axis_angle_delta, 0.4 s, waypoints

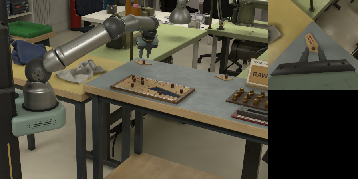R 692 222 53, 8 43 -90, 98 -18 0, 30. Base. Camera -418 -1799 768, 43 82 -37, 89 -45 2

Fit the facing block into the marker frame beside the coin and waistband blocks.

position: 0.1 0.4 -2.2; rotation: 0.17 -0.57 -0.80 0.1
base: 0.0 0.0 0.0
